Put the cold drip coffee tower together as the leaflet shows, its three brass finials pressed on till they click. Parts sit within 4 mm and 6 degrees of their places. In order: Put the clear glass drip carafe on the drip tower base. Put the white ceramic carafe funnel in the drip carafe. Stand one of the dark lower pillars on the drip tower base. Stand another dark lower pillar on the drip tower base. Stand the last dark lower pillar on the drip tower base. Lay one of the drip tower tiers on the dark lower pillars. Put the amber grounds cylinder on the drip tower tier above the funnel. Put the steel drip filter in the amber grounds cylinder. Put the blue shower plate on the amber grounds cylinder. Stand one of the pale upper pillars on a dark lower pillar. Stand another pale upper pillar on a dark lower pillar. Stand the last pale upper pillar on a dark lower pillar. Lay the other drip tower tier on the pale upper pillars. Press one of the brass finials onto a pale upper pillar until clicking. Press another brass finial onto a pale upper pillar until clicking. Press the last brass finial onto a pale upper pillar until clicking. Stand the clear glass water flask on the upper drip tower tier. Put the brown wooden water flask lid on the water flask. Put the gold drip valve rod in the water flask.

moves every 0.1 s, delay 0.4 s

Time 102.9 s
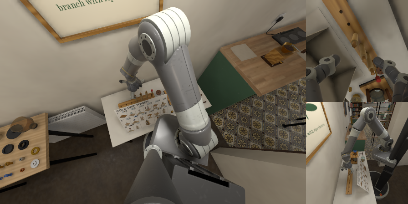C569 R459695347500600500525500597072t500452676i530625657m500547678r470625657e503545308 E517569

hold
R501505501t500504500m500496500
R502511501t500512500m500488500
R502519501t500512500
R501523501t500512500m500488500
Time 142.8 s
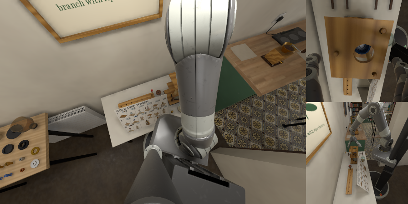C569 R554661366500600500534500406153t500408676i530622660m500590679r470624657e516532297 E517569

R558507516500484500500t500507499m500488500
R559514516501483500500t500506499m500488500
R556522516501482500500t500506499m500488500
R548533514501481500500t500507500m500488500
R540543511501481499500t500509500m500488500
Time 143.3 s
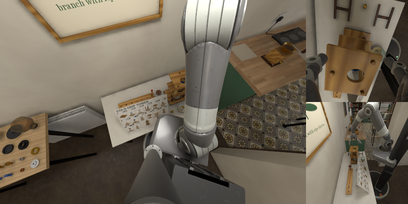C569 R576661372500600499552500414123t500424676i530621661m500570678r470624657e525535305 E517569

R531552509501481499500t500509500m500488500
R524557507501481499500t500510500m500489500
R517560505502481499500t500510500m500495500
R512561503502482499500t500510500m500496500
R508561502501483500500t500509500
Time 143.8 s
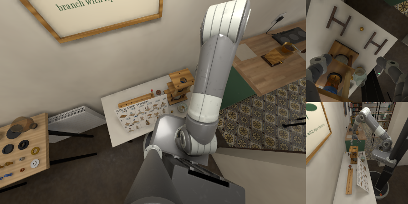C569 R603678379499600499579500438095t500434676i530621661m500552678r470624657e545548323 E517569

R506561502501483500500t500510500
R504558502501485499500t500502500m500495500
R501551501502488499500t500507500i500501499m500486498r500495504
R499538500502493499500t500501500i500504496m500499500r500501500
R499525500501497499500t500504500m500505500
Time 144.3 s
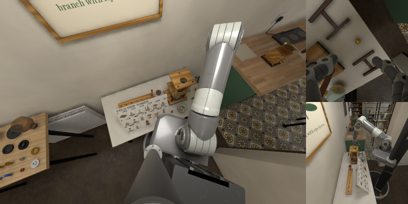C569 R611712381499600499595501469073t500447676i530621661m500543678r470624657e561568336 E517569

R499511501m500508501
Ri500503497
hold
Rt500501500i500503497
R500501500t500504500i500506495m500496500
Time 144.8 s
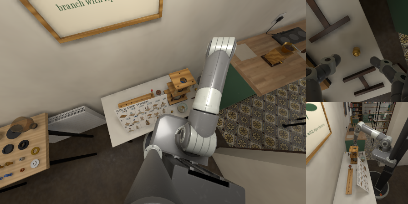C569 R612733382500600499599500485064t500453676i530620661m500540678r470624657e569584341 E517569

R500506500t500512500m500488500
R500512500t500512500m500488500
R500515500t500512500m500489500
R500515500t500505499i500500499m500493498r500499501
R500512500t500503500i500500499m500497500r500501500
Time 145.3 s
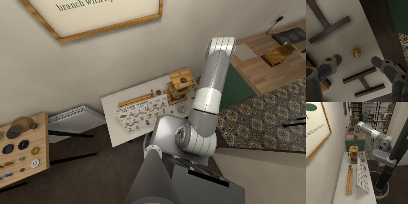C569 R612734382500600500599500485062t500456676i530621661m500541678r470624657e569585341 E517569

R499511499t500505499i500500499m500493499r500499501
R500506500t500511497i500499500m500484496r500494505
Rt500503499i500505496m500497499r500499500
Rt500498501i500509492m500507502r500503497
Ri500509492r500507494
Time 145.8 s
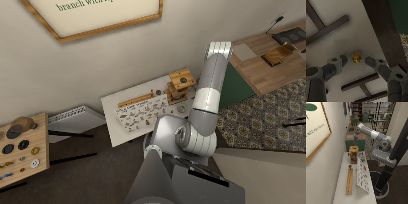C569 R612741382500600500599500485036t500468676i530620661m500527678r470626656e570591342 E517569

R499500500t500501501i500503497m500499501
R498500501t500511500m500489500
R498500501m500488500
Rt500505500m500499500r500502498
R499500500t500505497i500502498m500490495r500500499
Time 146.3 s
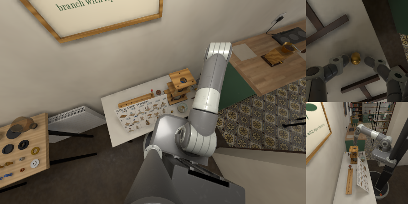C569 R612742382500600500599500484032t500471676i530624657m500527678r470620661e571592343 E517569

Rt500514493i500499501m500474487r500497502
R500500500t500523489i500496503m500462480r500494505
Ri500493505m500464481r500494505
R500498500t500524490i500492506m500464481r500495504
R500491500500498500500i500492505r500496503
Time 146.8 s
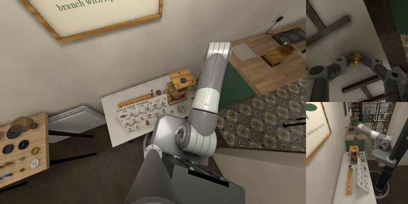C569 R611742382500600500599500484017t500478675i530620661m500519677r470620661e570592343 E517569

R500482500500495500500i500492505r500496503
R500468500500490500500i500492505
R499455499500483500500i500492505
R497445498500477500500
R496441497499474501500
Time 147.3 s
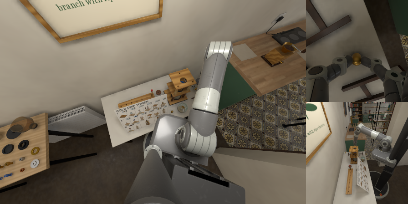C569 R611739382500600500599500487015t500479675i530609669m500518677r470611668e570591342 E517569

R496441497499472501500
R495442496499471500500
R492443495499471500500
R490445493499471500500
R488447491498471500500
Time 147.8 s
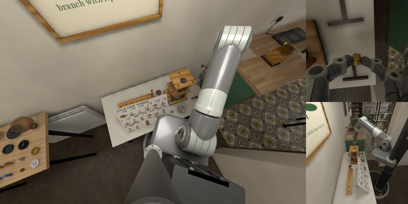C569 R610712381500600501597500525015t500479675i530600674m500518677r470609670e568570335 E517569

R484448489498471501500
R477451486499471501500
R471455481499471500500
R463463476499471500500
R456472472499472501500
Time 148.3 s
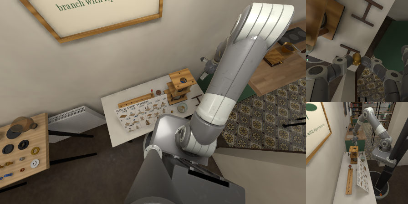C569 R604682378501600501569499573015t500479675i530600675m500518677r470609670e565547319 E517569

R456479472498476501500
R461484475498480500500
R471492481499487500500
R481498488499494501500
R491501494
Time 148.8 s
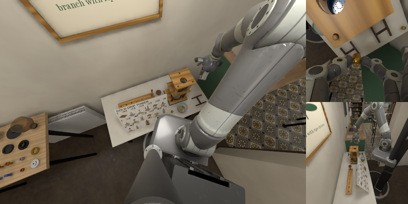C569 R585662366500600501521499598015t500479675i530600675m500518677r470609670e557529297 E517569

hold
hold
hold
R499501500
R499502500
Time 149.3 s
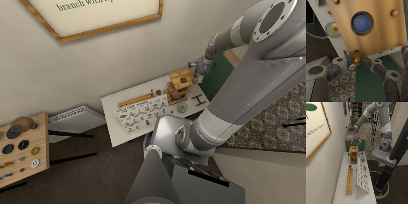C569 R574659358500600500505500600015t500479675i530600675m500518677r470609670e551524287 E517569

R499504500
R499505500
R500505500
R500505500
R500505500
R500505500
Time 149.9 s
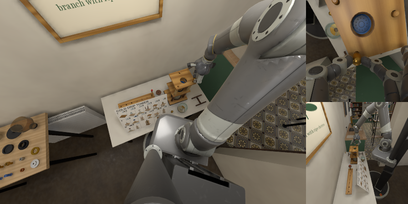C569 R573660358500600500505500600015t500479675i530600675m500518677r470609670e552524288 E517569

R500505500
R500505500
R500505500
R500505500
R500506500
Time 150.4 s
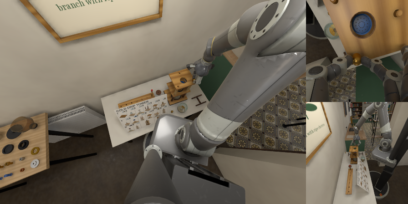C569 R573663358500600500505500600015t500479675i530600675m500518677r470609670e552525290 E517569

R500508500
R500508500
hold
hold
R500504499t500512495m500480492
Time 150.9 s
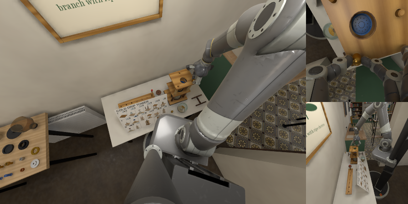C569 R574665359500600500505500600015t500480675i530600675m500518677r470609670e553526292 E517569

R500500499t500499500m500499500
Rt500499500m500501500
Rt500498500m500502500
Rt500497500m500503500
R500499500t500494500i500507496m500506500r500504497
R500493500t500494500i500514491m500507500r500507494
R500484501500499500500t500496501i500518488m500505501r500512491
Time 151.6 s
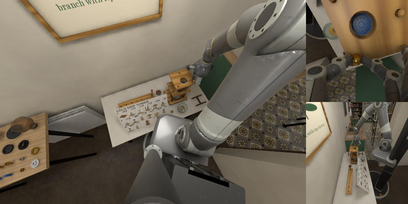C569 R573665358500600500505500600019t500478675i530600675m500519677r470609670e553526291 E517569

R501473505500494499500i500516488r500511491
R503468512500489498500i500510491r500508493
R507485529500482497500i500505495r500505496
R511509546500475497500i500505496
R512529551500471496500
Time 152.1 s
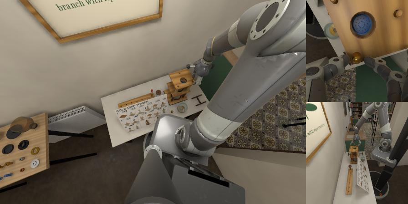C569 R573662358500600500504500600032t500472675i530613667m500527677r470615665e552525289 E517569

R511538546501471496500
R508540540503470496500i500504496
R509541538504470497500
R509541538504470497500i500503497
R509540538504470497500i500503497
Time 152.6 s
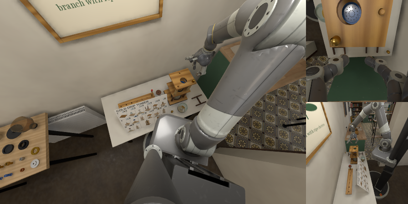C569 R578659376505600501466501594034t500471676i530621660m500528678r470625657e555530298 E517569

R509539537505470497500
R509539536505470498500
R510540537505470499500
R510541538506471499500i500503497
R509542538506471499500
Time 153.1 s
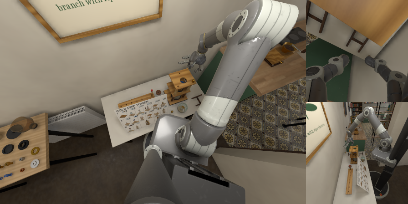C569 R583681398508599508421501561034t500471676i530621660m500528678r470624657e564547319 E517569

R509542539506470500500
R510541538505472501500i500503497
R510540535505475501500
R508538531505478501500i500503497
R507536527504481501500i500503497
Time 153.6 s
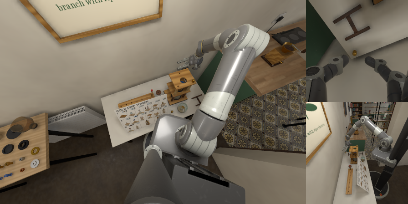C569 R588703418502598519400500509034t500471676i530620661m500528678r470624657e579571331 E517569

R506533523504484501500i500506494
R504528516503490500500
R502521509502495500500
R500510504
R500503501
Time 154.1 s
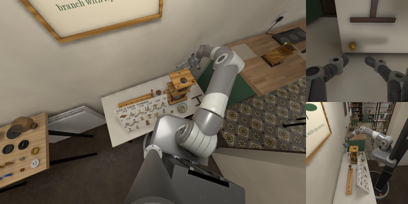C569 R593724437490597523407499464034t500471676i530618663m500528678r470624657e588605337 E517569

hold
hold
R500500500
hold
R500503500
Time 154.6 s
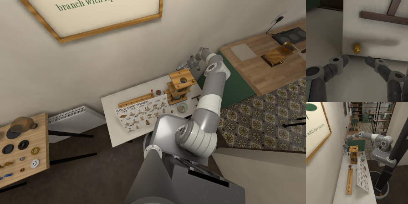C569 R594733441487596524411500454034t500471676i530619662m500528678r470624657e586620339 E517569

R500509500
R500514500
R500516500
R500514500
R500512499
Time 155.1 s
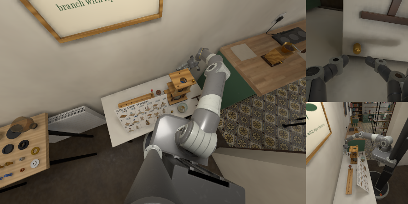C569 R594734441487596524411500454034t500471676i530619662m500528678r470624657e586621339 E517569

R501507500
R500503500
hold
R500500500
Rt500501500m500499500
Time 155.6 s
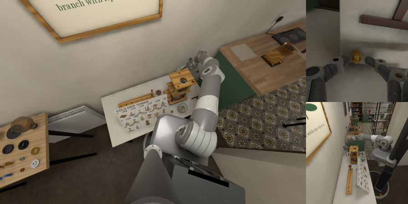C569 R594742441487596524411500454034t500471676i530619662m500528678r470624657e584628339 E517569

Rt500509500m500490500
Rt500512500m500488500
Rt500509500m500492500
Rt500507498i500505496m500490496r500499501
Rt500515493i500501499m500475488r500496504
R500500500t500524488i500497502m500463479r500492507
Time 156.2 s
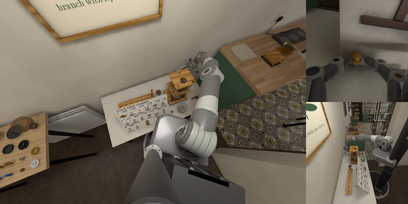C569 R594742441487596524411500454029t500473676i530619662m500525678r470624657e584629339 E517569

R500494500t500524488i500493505m500463479r500491507
R500486500500501500500t500525488i500494504m500461479r500492506
R500472499500503500500i500497502r500492506
R499459498500506500500t500524489r500492505
R499447497500509500500i500502499r500492505
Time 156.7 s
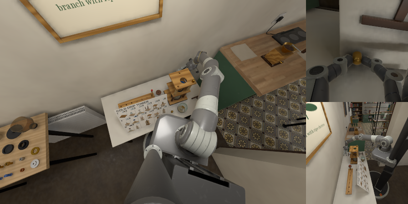C569 R594742441487596524411500454015t500480675i530617664m500518678r470621661e584629339 E517569

R497441495499510500500
R496438492499511500500r500494503
R494438490499512500500
R493439487499513500500r500495503
R490440484499513501500r500495503
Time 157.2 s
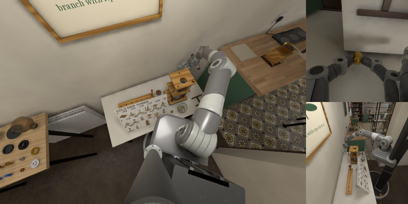C569 R593725441490596526407500463015t500480675i530605672m500518677r470607671e588609338 E517569

R487443478499513501500
R485446472499513500500r500498500
R481451466499514500500
R477458460499514501500r500499500
R475468454499514500500r500498501
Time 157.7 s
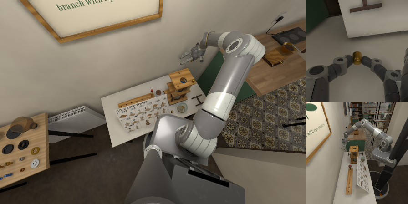C569 R590691435496596528401500485015t500480675i530608670m500518677r470600675e585575330 E517569

R473477450498514500500
R471482447498514500500
R471484447499514500500
R471484447499513501500
R471485447499513501500
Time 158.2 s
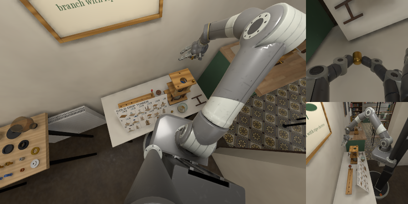C569 R580667415504596529401500512015t500480675i530608670m500518677r470596676e572545313 E517569

R470485447498513500500
R470485446498513500500
R470488446499512500500
R471491446499511500500
R473499450498510500500
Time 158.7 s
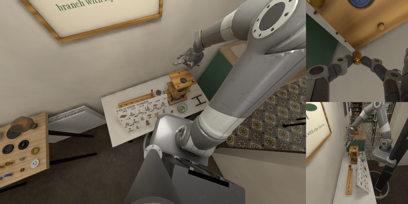C569 R564657385510596527407499537015t500480675i530608670m500518677r470595676e555527292 E517569

R475508456498509500500
R482515469499507501500
R490518484499504501500
R496514494
hold
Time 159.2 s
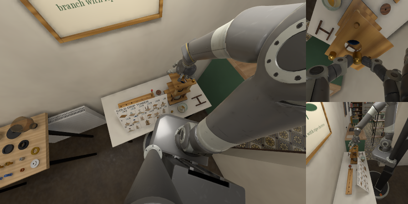C569 R549652356516596524418500557015t500480675i530608670m500518677r470595676e543518268 E517569

hold
hold
hold
R501502501
R501503501
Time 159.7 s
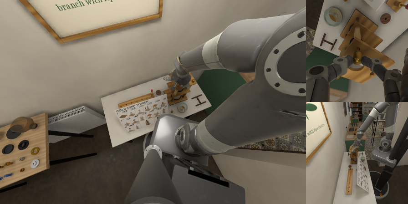C569 R544659347517596522422500563015t500480675i530608670m500518677r470595676e542518266 E517569

R501504501
R500505500
R500505500
R500505500
R500505500
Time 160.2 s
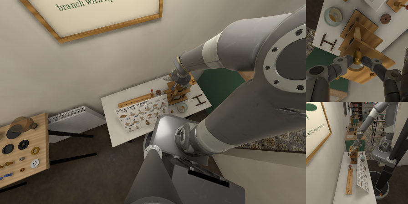C569 R544660347517596521422500563015t500480675i530608670m500518677r470595676e542518268 E517569

R500505500
R500505500
R500505499
R500505499
R500505500
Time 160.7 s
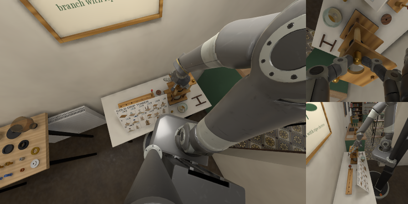C569 R544663347517596521422500563015t500480675i530608670m500518677r470595676e542519271 E517569

R500506500
R500508500
R501509499
R501508499
hold
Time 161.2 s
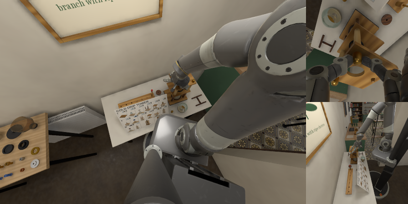C569 R544665347517596522422500563015t500480675i530608670m500518677r470595676e542520274 E517569

hold
R501507499t500523490m500463482
R501504499t500511496m500481493
R501501499t500499500m500499500
R501501500t500499500m500501500
Rt500498500m500502500
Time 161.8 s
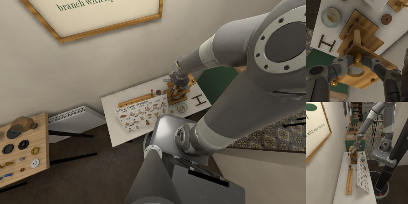C569 R544665348517596522422499562015t500481675i530608670m500518677r470595676e542520274 E517569

R500501499t500497500m500503500
R500499500t500493500i500505496m500506500r500510495
R500494500t500493500i500511492m500506500r500519490
R500488500r500522486
R500479500i500508494r500514490
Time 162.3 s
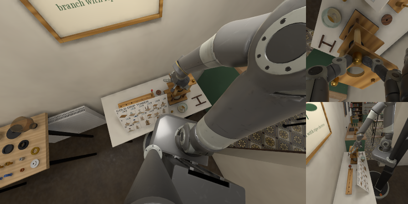C569 R544665347517596522422500563020t500478675i530608670m500521678r470595676e542520274 E517569

R500473500i500505496r500509492
R500476500i500505496r500511491
R501482500i500505495
R501491500i500505495r500508493
R500497500i500505496r500504497
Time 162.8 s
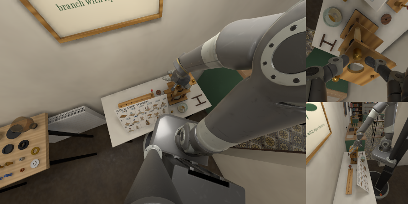C569 R544660347517596522422500562033t500471675i530617664m500527678r470615666e542518268 E517569

Ri500505496
Ri500505496
B499500500
B490500500
B476500500
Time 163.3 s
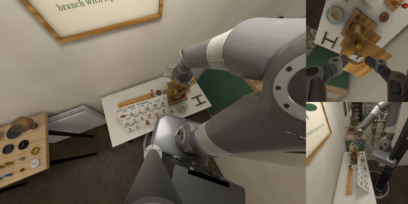C569 R544652347517596522422500563034t500470675i530620661m500527678r470624657e541518260 E517569

B464500502
B461500504
B468500504
B484500503
hold
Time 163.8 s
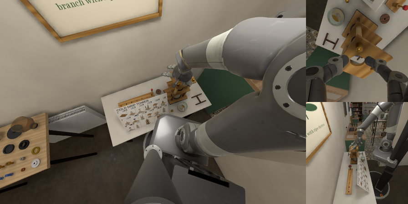C569 R544652347517596521422500563034t500470675i530625657m500527678r470625657e540518259 E517569

hold
hold
hold
hold
hold
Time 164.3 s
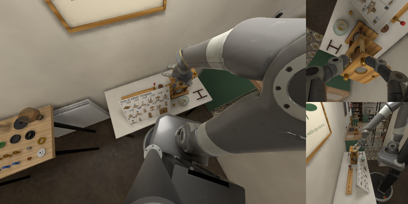C569 R544652347517596522422500563034t500470675i530625657m500527678r470625657e541518260 E517569

hold
hold
R500507499500497500500
R501515498499493501500
R503524496498485501500
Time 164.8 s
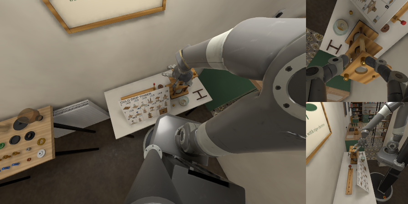C569 R544652347517596522422500563034t500470675i530625657m500527678r470625657e541518260 E517569

R503530495498478501500
R503534494498474501500
R503536495497471501500
R503535495497470501500
R503533495497471501500
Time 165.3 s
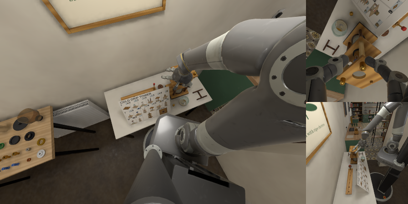C569 R544658346514597522415500552034t500470675i530625657m500527678r470625657e542518265 E517569

R503532495497471500500
R503531496497470500500
R502531496496470500500
R502531496497471499500
R502530496497471498500
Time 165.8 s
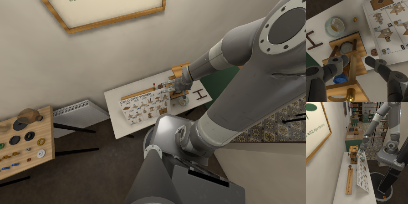C569 R546677343500598520400500501034t500470675i530625657m500527678r470625657e550522282 E517569

R502530496497471498500
R502531496498471498500
R502531496498471497500
R501531496498471496500
R501532496499471496500
